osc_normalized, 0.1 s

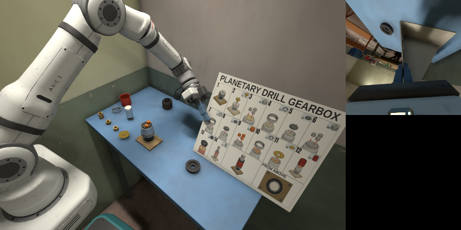R 548 -310 145, -41 -71 -57, 89 -18 -41, 2. Base. Camera 35 -482 593, 66 42 -63, 51 -86 -3

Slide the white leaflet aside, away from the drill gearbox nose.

[-0.006, -0.050, -0.006, 0.000, 0.000, 0.000, 1.00, 0.000, 0.000, 0.000]
